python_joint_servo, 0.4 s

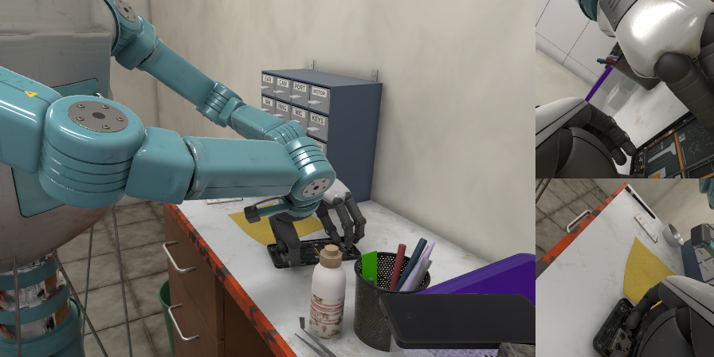R joints 77 -4 -85 47 -80 64 98, 506 91 4, 13 1 -99, -52 85 -6, 17, tips 17 24 107, 17 69 107, 6 44 72. L joints 47 42 -56 96 33 -32 13, 594 160 25, 37 -9 -93, -72 61 -34, 22, tips 15 -28 124, 21 -65 125, 4 -65 125. Torso joints 247. Camera 655 -542 398, -27 90 -35, 96 29 1
right.servo_j([1.339, -0.072, -1.475, 0.818, -1.390, 1.119, 1.704])
right.gripper.move(0.017)
right.move_thumb(0.017, 0.024, 0.107)
right.move_index(0.017, 0.069, 0.107)
right.move_middle(0.006, 0.044, 0.072)
left.servo_j([0.814, 0.737, -0.971, 1.684, 0.580, -0.555, 0.219])
left.gripper.move(0.022)
left.move_thumb(0.015, -0.028, 0.124)
left.move_index(0.021, -0.065, 0.125)
left.move_middle(0.004, -0.065, 0.125)
torso.move(0.247)

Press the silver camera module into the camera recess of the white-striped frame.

right.servo_j([1.338, -0.081, -1.454, 0.787, -1.366, 1.136, 1.664])
right.gripper.move(0.009)
right.move_thumb(0.018, 0.029, 0.107)
right.move_index(0.018, 0.062, 0.108)
right.move_middle(0.006, 0.044, 0.074)
left.servo_j([0.811, 0.736, -0.974, 1.676, 0.579, -0.549, 0.217])
left.gripper.move(0.026)
left.move_thumb(0.015, -0.024, 0.126)
left.move_index(0.021, -0.066, 0.125)
left.move_middle(0.004, -0.066, 0.125)
